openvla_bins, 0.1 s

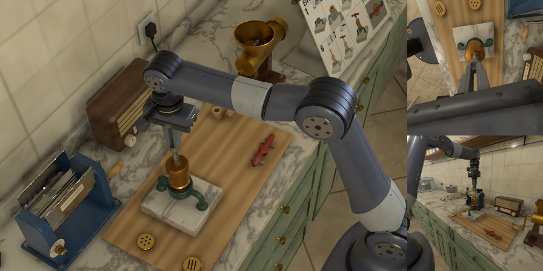R -71 13 1315, 5 64 76, -93 -25 27, 9. Base. Camera 1296, -5 -64 -77

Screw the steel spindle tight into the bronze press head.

128 128 128 130 154 158 0 128 128 128
